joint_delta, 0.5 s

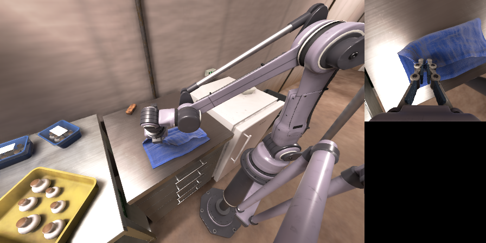R joints -47 17 124 -28 87 84, 379 249 96, 37 -28 -89, -59 -81 1, 5. Camera 59 422 521, 52 -51 -69, -70 -72 0

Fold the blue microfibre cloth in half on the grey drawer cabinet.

R385659591396627677501
